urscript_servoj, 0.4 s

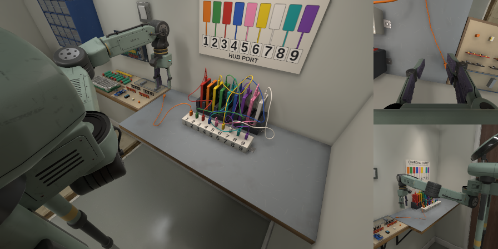R joints -68 108 88 80 -110 -99 -25, 721 254 113, -8 -2 -100, -21 98 0, 50. Torso joints 585. Base. Camera 168 -330 534, 58 47 -66, 60 -80 -4
servoj([-1.1931, 1.8923, 1.5437, 1.3959, -1.9220, -1.7263, -0.4373])
rq_move(148)
set_torso([0.585])
set_base([0.000, 0.000, 0.0000])

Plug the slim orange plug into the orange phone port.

servoj([-1.1912, 1.8542, 1.6208, 1.3211, -1.8607, -1.5974, -0.6608])
